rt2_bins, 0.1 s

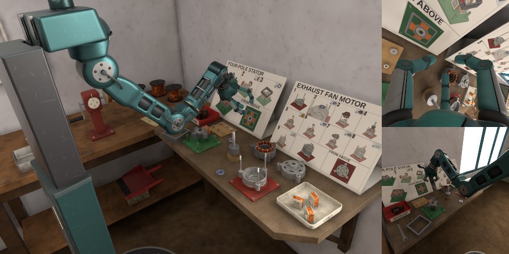R 665 -84 173, 54 -39 -75, -20 -92 33, 45, tips 0 -31 153, 27 15 152, -27 16 152. Base. Camera -241 -829 732, 54 69 -49, 75 -66 -9

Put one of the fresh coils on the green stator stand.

0 128 128 128 128 128 128 176 128 128 128 128 128 128 128 128 128 131 128 116
